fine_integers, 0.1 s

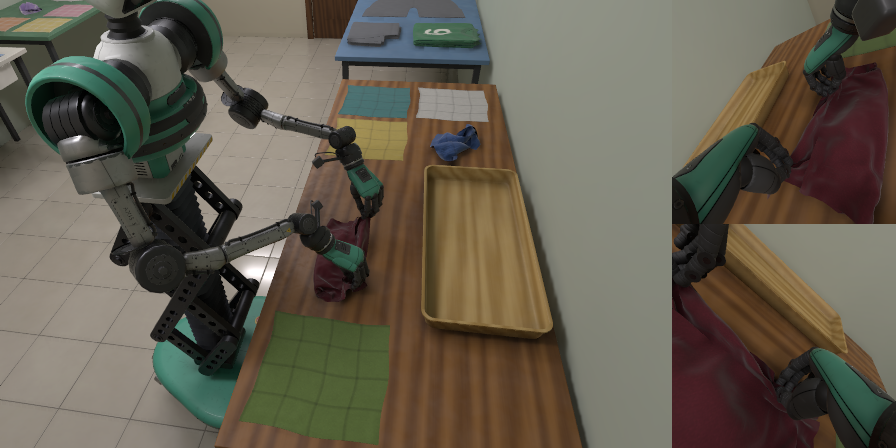R 463 -69 794, 4 0 -100, 100 4 4, 0, tips 16 47 120, 21 59 125, 5 57 124, -13 55 122, -28 58 110. L 472 128 847, 0 0 -100, -75 66 0, 0, tips 14 -47 122, 21 -55 125, 4 -56 125, -13 -51 122, -28 -53 110. Base. Camera 575 -858 1680, -14 74 -66, 99 15 -3
46298,-6905,79386,21514,22483,498,0,1609,4705,12035,2112,5934,12479,458,5700,12365,-1276,5543,12184,-2800,5751,10955,47171,12762,84667,12865,-28614,-37,0,1395,-4672,12158,2074,-5504,12475,421,-5635,12486,-1270,-5112,12177,-2752,-5335,10963,0,0,0

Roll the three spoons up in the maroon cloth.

46305,-6904,79452,21515,22486,455,0,1810,6208,11337,2011,4536,11980,462,5301,12265,-1276,5590,12183,-2787,5803,10956,47186,12759,84668,12866,-28613,-42,0,1812,-6582,11156,1979,-4123,11880,483,-4951,12156,-1271,-5104,12177,-2746,-5331,10964,0,2,0
